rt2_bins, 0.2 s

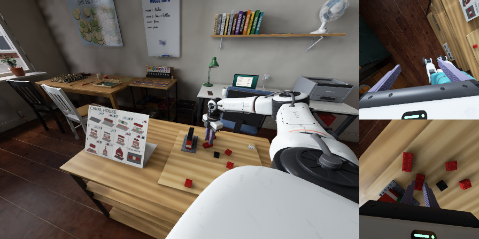R 359 -625 62, 0 0 -100, -91 42 0, 29. L 359 257 494, 0 0 -100, 0 -100 0, 128. Base. Head -49 33. Camera 128 -68 597, 55 -64 -55, -76 -65 0

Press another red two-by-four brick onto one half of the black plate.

0 128 128 126 128 128 119 198 128 128 128 128 128 128 0 128 128 128 128 128
